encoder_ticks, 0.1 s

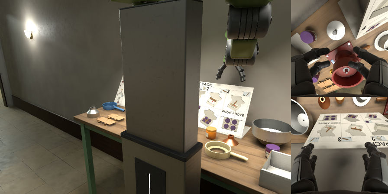R joints -22 50 22 41 60 -147 -8, 636 27 1089, 0 0 -100, 0 100 0, 126, tips 18 -74 147, 18 74 147, -18 74 147, -18 -74 147. L joints 23 12 50 41 47 -130 80, 542 397 949, -2 -1 -100, -55 -84 1, 57, tips 18 42 144, 18 -31 132, -18 -31 132, -18 31 132. Torso joints 799. Base. Camera -643 -405 1344, 72 63 -27, 65 -76 -3
1797,2618,2294,2513,2726,370,1954,126,18,-74,147,18,74,147,-18,74,147,-18,-74,147,2314,2179,2613,2520,2583,568,2962,57,18,42,144,18,-31,132,-18,-31,132,-18,31,132,799,0,0,2048

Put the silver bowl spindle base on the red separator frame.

1797,2615,2298,2513,2729,367,1957,126,18,-74,147,18,74,147,-18,74,147,-18,-74,147,2299,2265,2517,2488,2530,654,2895,40,18,32,132,18,-23,131,-18,-23,131,-18,23,131,799,0,0,2048
